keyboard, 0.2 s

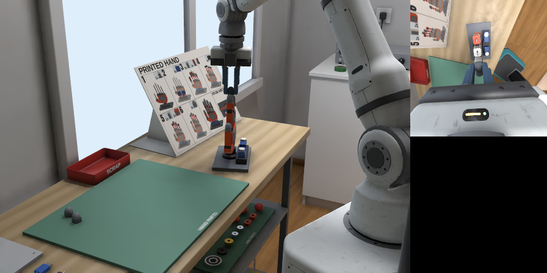R 72 373 1336, 0 100 0, 99 0 -14, 18. Base. Camera 600, 0 36 93, 100 0 0

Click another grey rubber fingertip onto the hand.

> r6 x18
